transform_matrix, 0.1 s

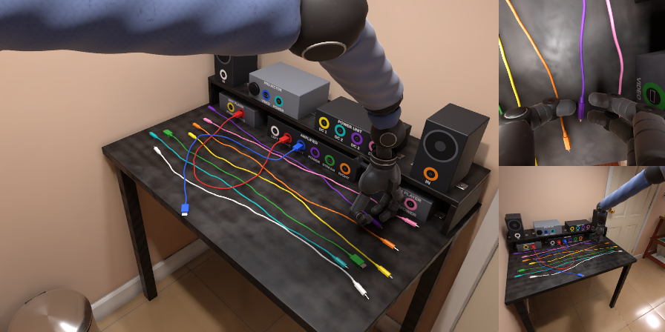R 342 -1075 9, -5 -4 -100, 37 -93 2, 18, tips 0 -21 158, 15 20 160, -15 20 160. Base. Camera -411 -650 775, 80 -10 -60, -12 -99 1
matrix: 0.927 0.373 -0.046 0.342 0.371 -0.928 -0.045 -1.075 -0.060 0.024 -0.998 0.009; gripper: 0.018; thumb: 0.000 -0.021 0.158; index: 0.015 0.020 0.160; middle: -0.015 0.020 0.160
base: 0.000 0.000 0.000

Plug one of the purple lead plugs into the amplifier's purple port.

matrix: 0.928 0.371 -0.044 0.341 0.368 -0.928 -0.051 -1.075 -0.060 0.031 -0.998 0.002; thumb: 0.000 -0.021 0.159; middle: -0.015 0.019 0.160
